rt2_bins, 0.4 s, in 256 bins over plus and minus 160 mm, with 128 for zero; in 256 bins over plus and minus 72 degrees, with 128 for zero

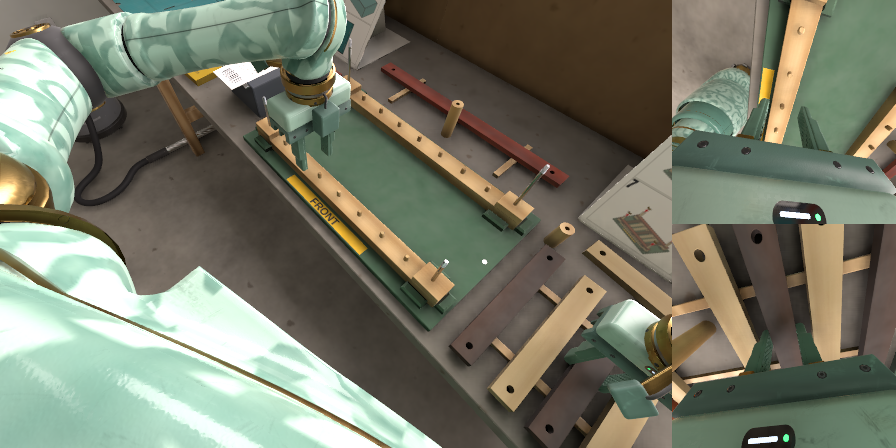R 381 -203 841, 0 0 -100, 26 97 0, 33. L 432 280 898, 0 0 -100, 97 -26 0, 42. Base. Head 35 59. Camera 152 39 1285, 42 30 -86, 57 -82 0

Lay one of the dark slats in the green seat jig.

0 129 131 152 128 128 128 255 128 128 128 128 128 128 158 128 128 128 128 128
